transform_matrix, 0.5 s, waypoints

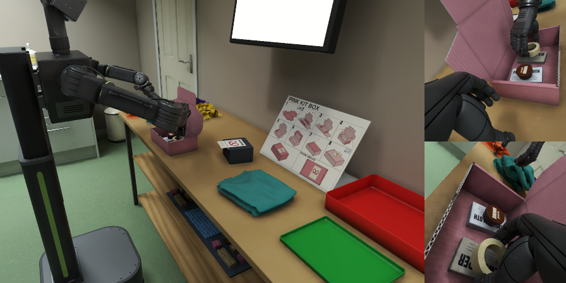R 493 -30 807, 0 0 -100, 33 95 0, 47, tips 13 7 104, 17 66 106, 3 68 105, -10 62 102, -23 63 92. L 478 212 876, -18 -19 -97, -72 69 0, 49, tips 12 -8 105, 18 -70 105, 3 -70 105, -10 -70 102, -23 -72 92. Base. Camera -45 -1290 1379, 46 79 -40, 86 -51 0
right matrix: -0.945 0.327 -0.004 0.493 0.327 0.945 -0.003 -0.030 0.003 -0.004 -1.000 0.807; gripper: 0.047; thumb: 0.013 0.007 0.104; index: 0.017 0.066 0.106; middle: 0.003 0.068 0.105; ring: -0.010 0.062 0.102; little: -0.023 0.063 0.092
left matrix: -0.670 -0.719 -0.183 0.478 -0.695 0.695 -0.186 0.212 0.262 0.003 -0.965 0.876; gripper: 0.049; thumb: 0.012 -0.008 0.105; index: 0.018 -0.070 0.105; middle: 0.003 -0.070 0.105; ring: -0.010 -0.070 0.102; little: -0.023 -0.072 0.092
base: 0.000 0.000 0.000

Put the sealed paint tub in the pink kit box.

right matrix: -0.945 0.327 -0.001 0.493 0.327 0.945 -0.002 -0.030 0.000 -0.002 -1.000 0.794; gripper: 0.032; thumb: 0.013 0.020 0.103; index: 0.017 0.059 0.105; middle: 0.003 0.064 0.103; ring: -0.010 0.061 0.102
left matrix: -0.671 -0.719 -0.184 0.479 -0.694 0.695 -0.186 0.212 0.261 0.003 -0.965 0.876; index: 0.018 -0.069 0.105; middle: 0.003 -0.069 0.105; little: -0.023 -0.073 0.092
